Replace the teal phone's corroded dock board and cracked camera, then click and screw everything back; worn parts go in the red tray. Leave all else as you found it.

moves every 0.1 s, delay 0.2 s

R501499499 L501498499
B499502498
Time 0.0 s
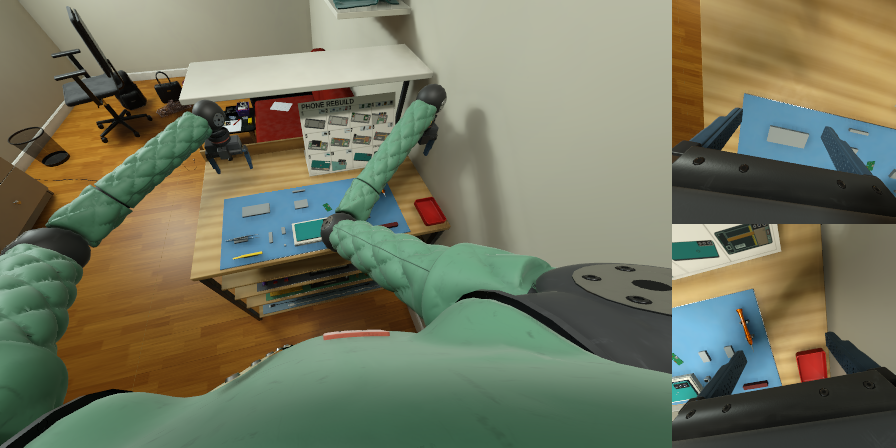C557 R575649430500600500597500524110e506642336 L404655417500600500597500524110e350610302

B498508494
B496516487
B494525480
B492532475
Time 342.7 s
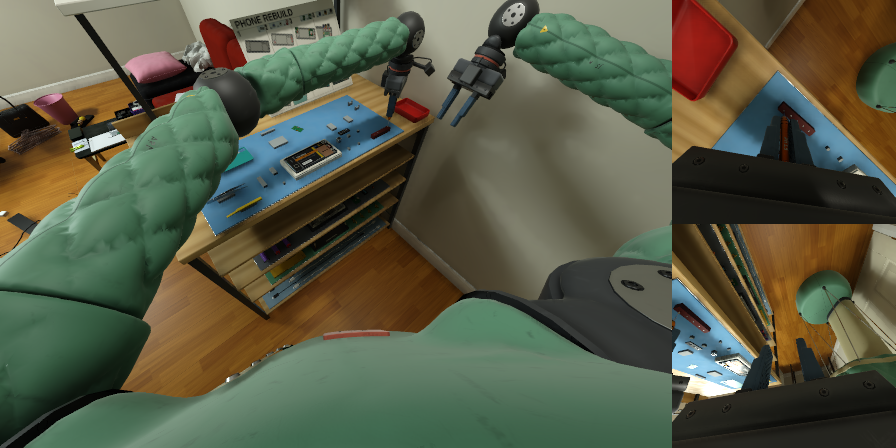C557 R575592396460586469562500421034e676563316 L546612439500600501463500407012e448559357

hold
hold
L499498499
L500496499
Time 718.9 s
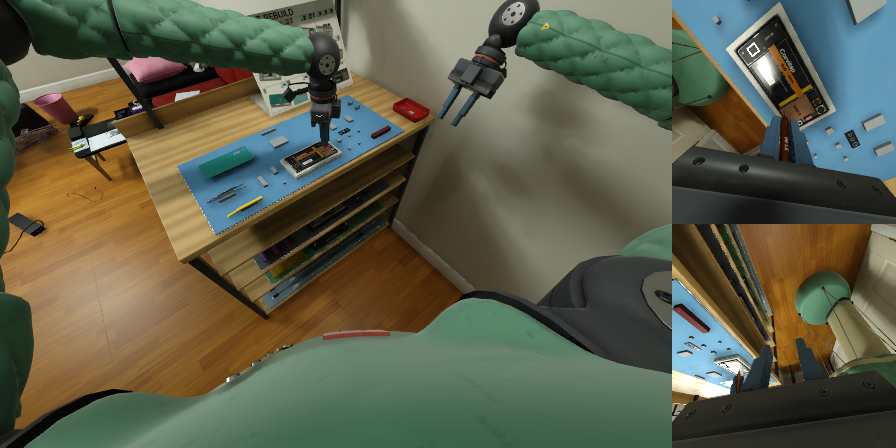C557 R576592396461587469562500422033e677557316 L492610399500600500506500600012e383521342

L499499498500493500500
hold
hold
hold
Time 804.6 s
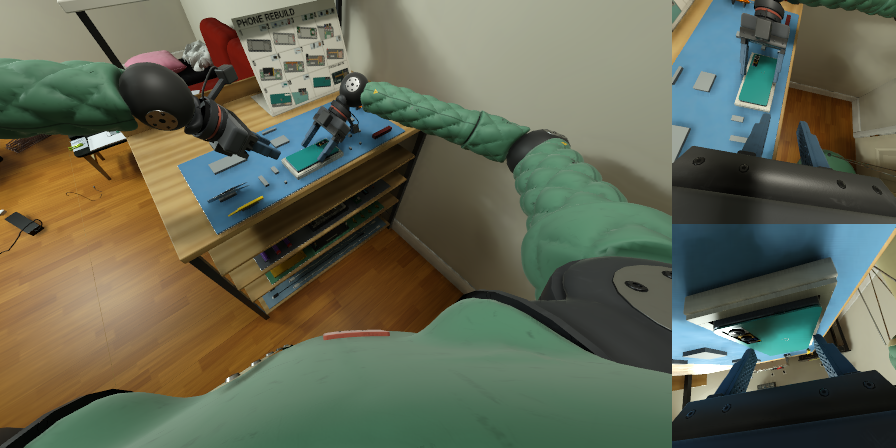C557 R481620398440564453562500421079e625593363 L464587361553574541562500421038e324526284

R500491499503500497460e495491506
R500494499505500494460
R501498499509500488460
R501500499514500482461
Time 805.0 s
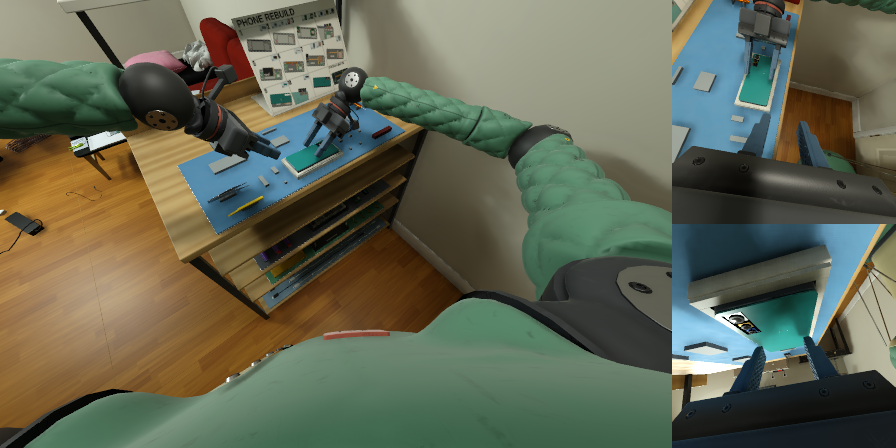C557 R481617398442567455562500421043e625590364 L464587361553574541562500421038e324526284

R500500500518500477500
R501499500521500474500
R501497500520500475500
R502497501517500478500
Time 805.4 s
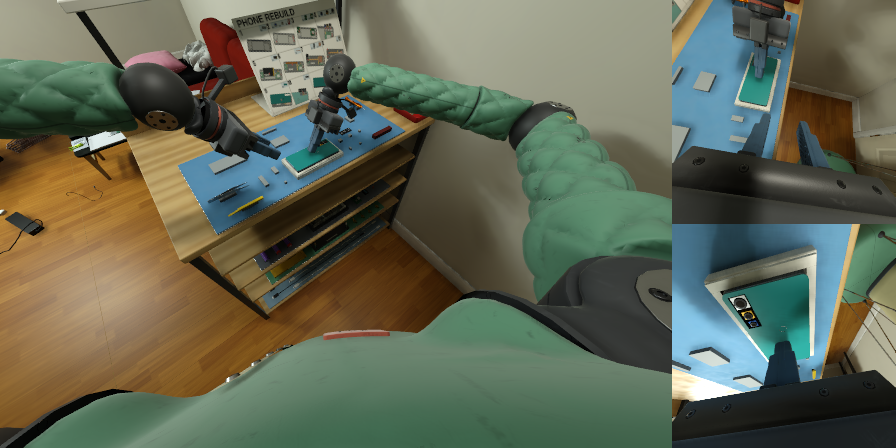C557 R481618398464589472562500421000e621580370 L464587361553574541562500421038e323526284

R502497501514500482500
R502498500511500486500
R502500499507500491500e483488508
R501503499504500495500
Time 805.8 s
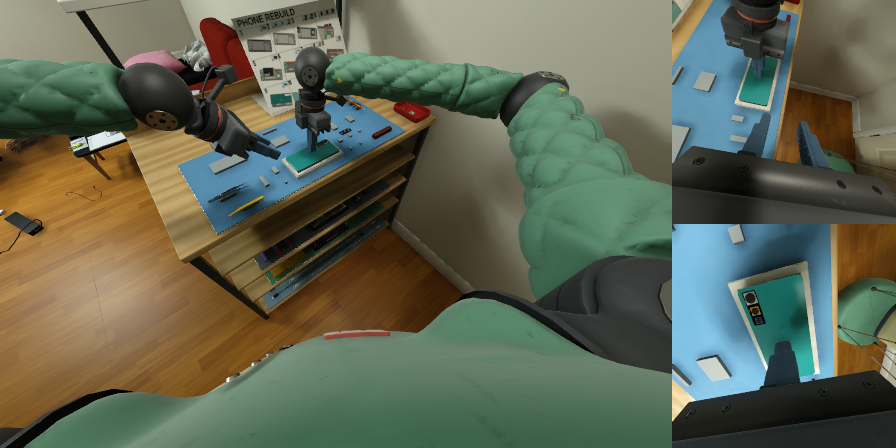C557 R482617399493600495562500421000e611568377 L465587361553574541562500421038e324526284

R501504500
R501504499
R501502499500500500500
hold
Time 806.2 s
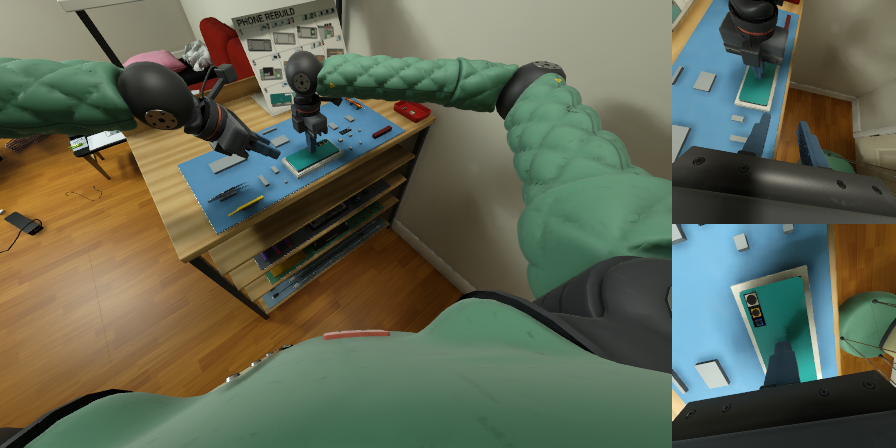C557 R482619399500600500562500421000e607564379 L465587361553574541562500421038e324526284

hold
R500500499
R501501499
R501502499
R501501499
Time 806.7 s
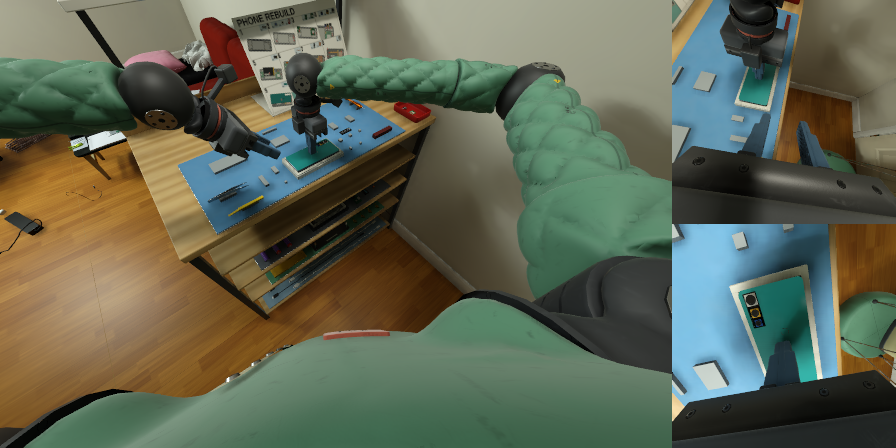C557 R482619399500600500562500421000e607564379 L465587361553574541562500421038e324526284

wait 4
R501499499
hold
hold
R501502499
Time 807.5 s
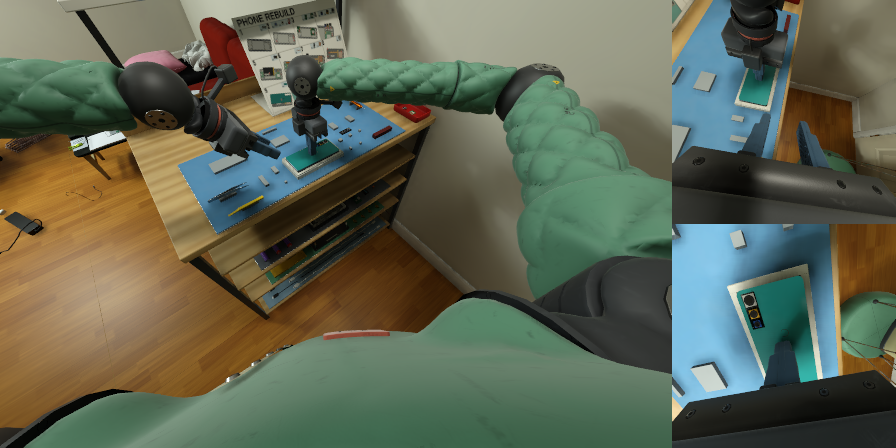C557 R482620399500600500562500421000e607565379 L464587361553574541562500421038e324526284

R501504499
R501506499
R501509499
R501510499
R501511499 L501499500
hold
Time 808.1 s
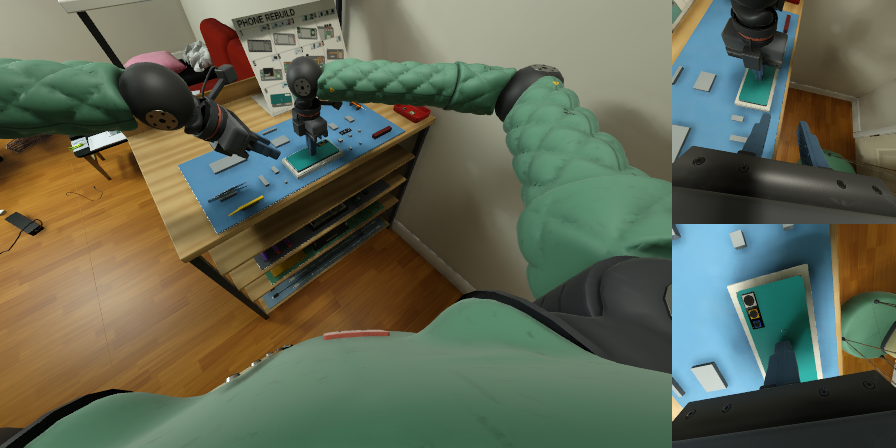C557 R482621399499600501562501421000e607565379 L464587361553574541562500421038e324526285

hold
R502507499
R502503499
R502501499
R501498499
hold
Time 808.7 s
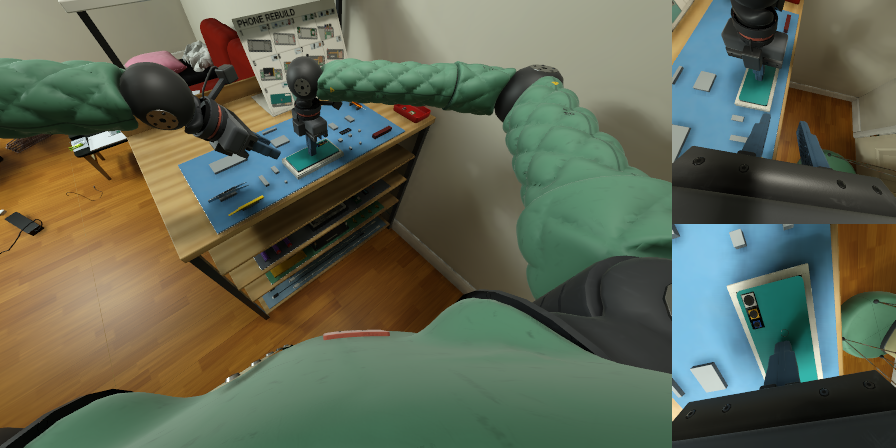C557 R482621399500600500562500421000e607565379 L464587361553574541562500421038e324526285

hold
hold
R501498499
R501497499
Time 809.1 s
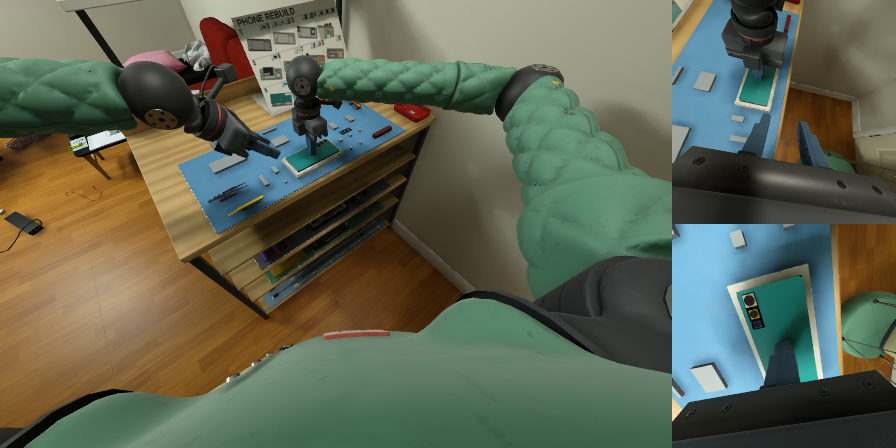C557 R482621399500600500562500421000e607565378 L465587361553574541562500421038e324526284

R501492499
R501487500
R503485502500503500500
R505485506500508500540
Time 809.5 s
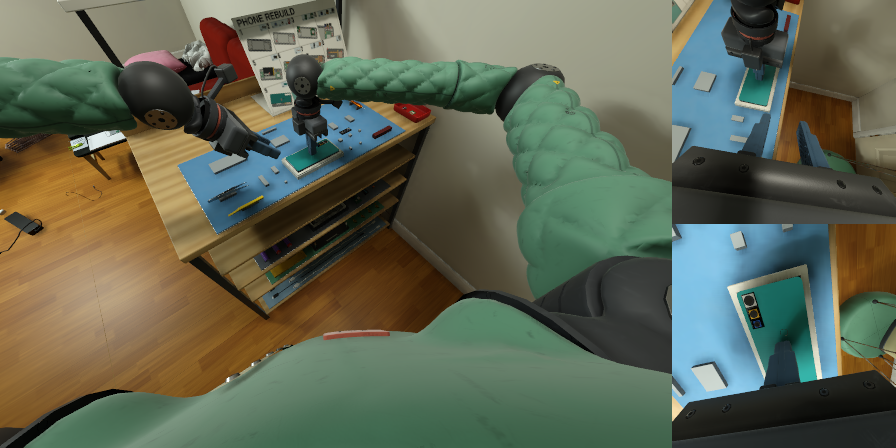C557 R482619399500600500562500421000e607565378 L465587361553574541562500421038e324526284

R510490513500516500540
R515496519500524500540
R520499525500531500534
R523499529500535500500
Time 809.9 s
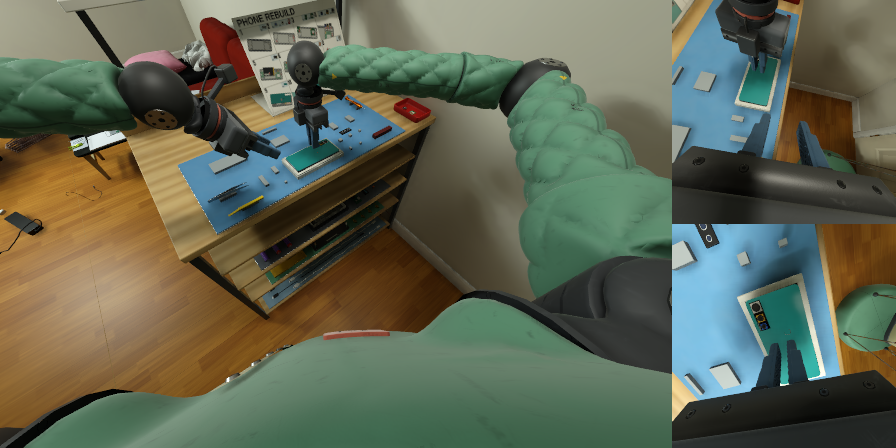C557 R485614402500600500551500414021e609562378 L465587361553574541562500421038e324526284

R524498532500538500500
R524498532501538500500
R523499531501537500500e504500498
R523499530500537500500
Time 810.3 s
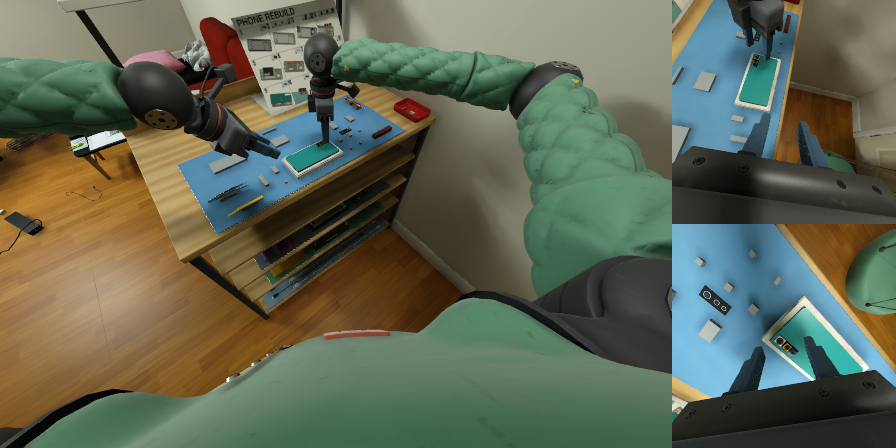C557 R494614414500600500502500400055e614563376 L464587361553574541562500421038e324526284

R522498529500536500500
R521499528501534500500
R517500522501527500500
R514501517500521500500
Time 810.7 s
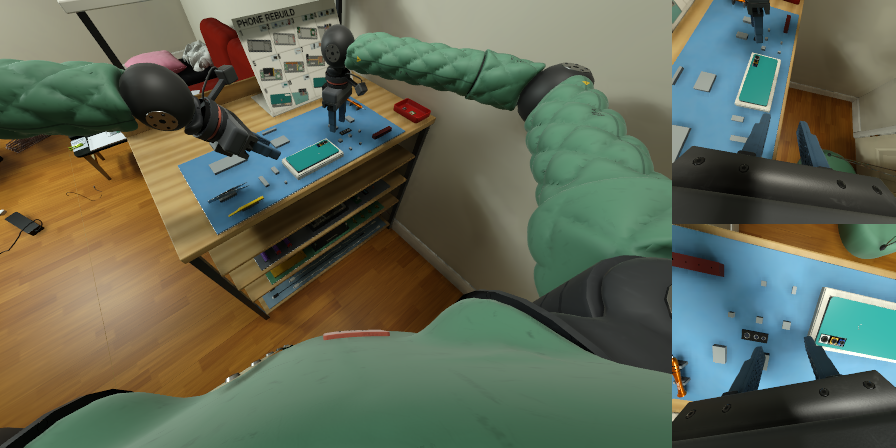C557 R503614428500600500449500414055e618563374 L464587361553574541562500421038e324526284

R508507510500514500500
R505514506501508500500
R502518502
R501516500
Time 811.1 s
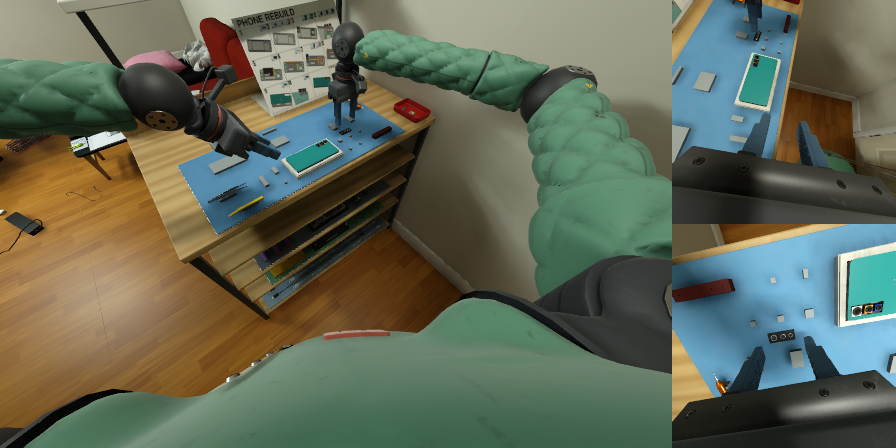C557 R509616436500600500423500436055e619564373 L464587361553574541562500421038e324526284

R500512499500500500500
R500506499
R500501499
hold
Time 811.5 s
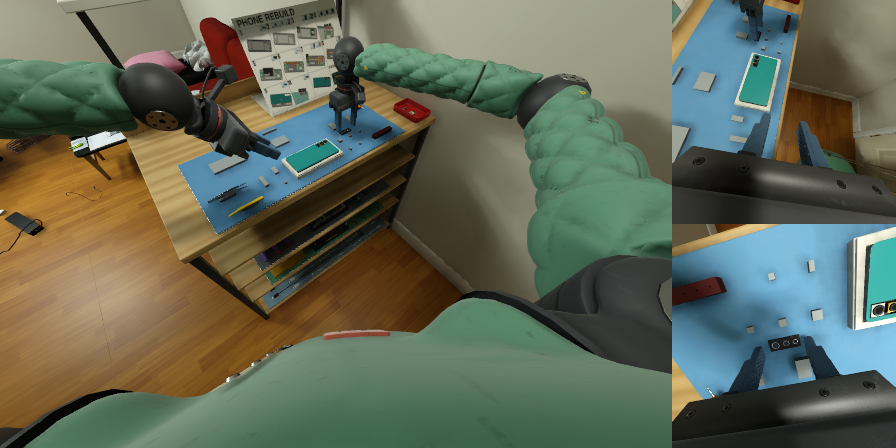C557 R510624437500600500422500438055e619568373 L464587361553574541562500421038e324526284

hold
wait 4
R500502499
R500505498
R500505498
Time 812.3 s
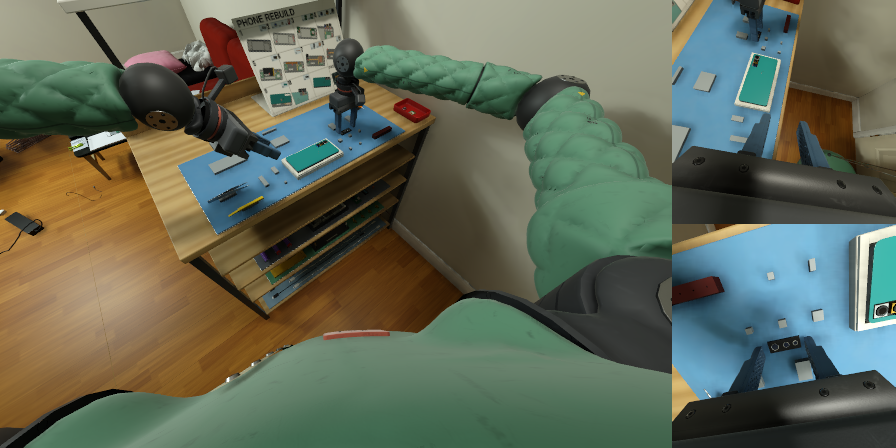C557 R510624437500600500422500438055e619568373 L464587361553574541562500421038e324526284

R500502499
R500501499
hold
hold
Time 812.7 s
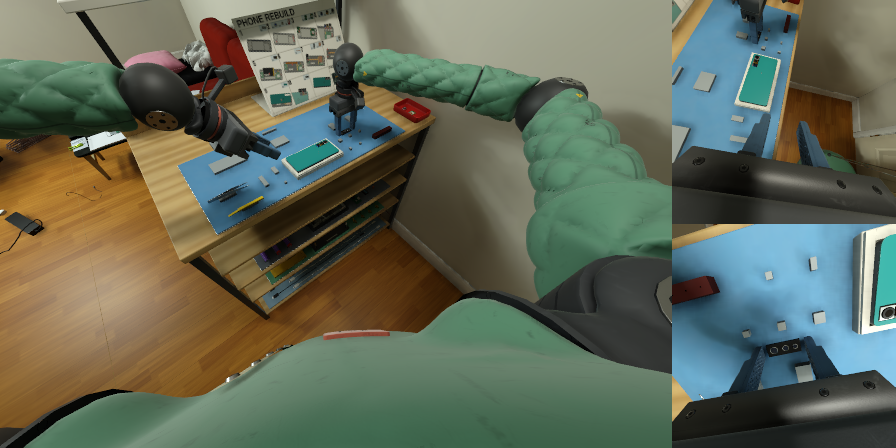C557 R509627437500600500422500438055e619569373 L464587361553574541562500421038e324526284

hold
R500499499500500500497
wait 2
R500499499500500500497
hold
